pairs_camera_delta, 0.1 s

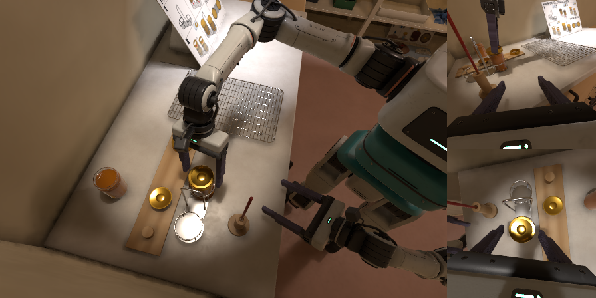R -59 70 652, -3 69 72, -88 -36 31, 96. L 153 138 677, -74 -34 58, 63 -67 39, 92. Base. Camera 1621, 4 -48 -88

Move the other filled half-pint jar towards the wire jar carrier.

R: position x=-8 y=-22 z=-23 rotation rx=-0.9 ry=-0.4 rz=+1.7 | L: position x=+0 y=+0 z=+0 | base forward=+0 left=+0 turn_left=+0.0
